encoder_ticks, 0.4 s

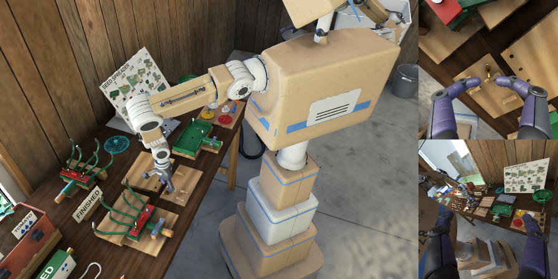R joints 66 59 -37 124 -57 29 -157, 339 -124 1351, 7 91 -40, 86 -26 -44, 126, tips 0 -74 146, 0 74 147. L joints 9 85 -74 101 -26 -14 -73, 123 530 877, 0 1 -100, 98 21 0, 24, tips 0 20 130, 0 -20 131. Torso joints 696. Base. Camera -689 665 1955, 66 -27 -71, -39 -92 -1
2796,2723,1629,3460,1401,2374,260,126,0,-74,146,0,74,147,2156,3020,1206,3192,1752,1885,1221,24,0,20,130,0,-20,131,696,0,0,2048

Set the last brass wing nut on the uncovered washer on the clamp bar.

2796,2723,1629,3460,1401,2374,260,126,0,-74,146,0,74,147,2149,2978,1203,3143,1763,1887,1221,24,0,20,130,0,-20,131,696,0,0,2048
